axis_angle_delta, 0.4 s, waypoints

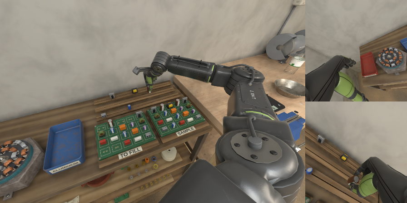R 538 -431 96, 0 0 -100, 95 -32 0, 9, tips 16 30 124, 15 63 125, 7 44 63, -10 42 57, -22 41 51. L 462 371 330, 0 0 -100, -100 0 0, 96, tips 15 12 123, 21 -106 124, 4 -106 125, -13 -107 122, -28 -104 102. Base. Head -42 43. Camera 84 -55 545, 54 -48 -69, -66 -75 0

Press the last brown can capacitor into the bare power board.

right position: -2.9 9.6 0.0; rotation: 0.72 0.63 0.28 0.4; gripper: 0.0; thumb: 0.1 1.3 -0.4; index: 0.2 -1.4 -0.4; middle: 0.0 0.0 0.0; ring: 0.0 0.0 -0.1; little: 0.0 0.0 0.0
left position: 0.0 0.0 0.0
base: 0.0 0.0 0.0
